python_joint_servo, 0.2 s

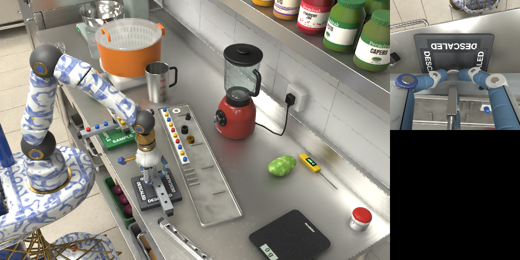R joints 22 11 -17 118 6 47 -93, 373 -231 77, 6 -3 -100, 63 78 2, 30, tips 0 -22 144, 16 5 144, -27 14 146. Torso joints 522. Base. Camera 27 -1113 1107, 38 65 -65, 87 -49 2
arm.servo_j([0.383, 0.200, -0.290, 2.067, 0.098, 0.823, -1.621])
arm.gripper.move(0.030)
arm.move_thumb(0.000, -0.022, 0.144)
arm.move_index(0.016, 0.005, 0.144)
arm.move_middle(-0.027, 0.014, 0.146)
torso.move(0.522)
base.move(0.000, 0.000, 0.000)

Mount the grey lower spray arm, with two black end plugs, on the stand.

arm.servo_j([0.384, 0.203, -0.290, 2.073, 0.100, 0.812, -1.623])
arm.gripper.move(0.015)
arm.move_thumb(0.000, -0.019, 0.143)
arm.move_index(0.008, 0.005, 0.142)
arm.move_middle(-0.015, 0.007, 0.142)
